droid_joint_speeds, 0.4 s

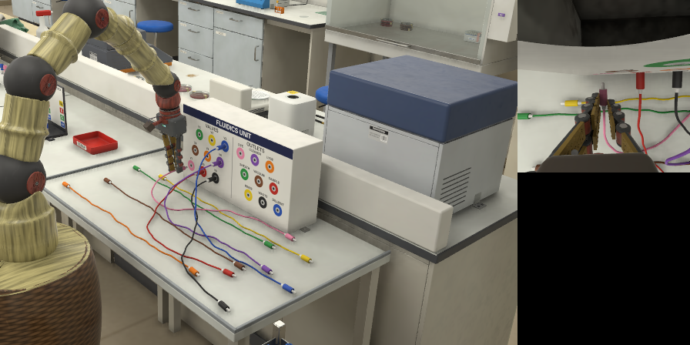R joints -20 17 30 84 -4 41 22, 633 207 73, 13 0 -99, 1 -100 0, 12. Torso joints 131. Base. Camera -499 -1369 889, 63 67 -39, 74 -67 4

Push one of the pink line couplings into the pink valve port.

[0.00, 0.01, 0.00, -0.01, 0.00, 0.00, -0.01, 1.00, 0.000, 0.000, 0.000, 0.000]
